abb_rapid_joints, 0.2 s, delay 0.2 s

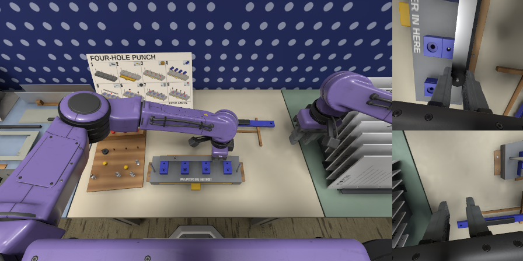R joints 142 75 34 124 -55 -95 70, 410 -324 217, 0 0 -100, 0 100 0, 29. L joints 86 3 71 87 -69 -84 16, 415 -79 78, 0 0 -100, 100 -6 0, 22. Torso joints 816. Base. Head 0 57. Camera 120 0 718, 54 0 -84, 0 -100 0
T_ROB_R: MoveAbsJ [141.6,75.1,33.7,123.7,-54.6,-94.6,70.2], vmax, fine, tool0;
T_ROB_R: g_MoveTo 29.5;
T_ROB_L: MoveAbsJ [85.6,3.0,71.1,86.8,-69.3,-83.6,15.5], vmax, fine, tool0;
T_ROB_L: g_MoveTo 22.2;
Set_torso [815.5];
Set_base [0.0,0.0,0.0];
Set_head [-0.1,57.2];

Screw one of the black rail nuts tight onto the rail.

T_ROB_R: MoveAbsJ [141.9,75.1,33.8,123.7,-54.3,-95.0,70.3], vmax, fine, tool0;
T_ROB_R: g_MoveTo 30.0;
T_ROB_L: MoveAbsJ [80.5,4.4,76.6,86.7,-72.1,-90.1,-44.6], vmax, fine, tool0;
T_ROB_L: g_MoveTo 0.0;
Set_torso [813.5];
Set_base [0.1,0.0,0.0];
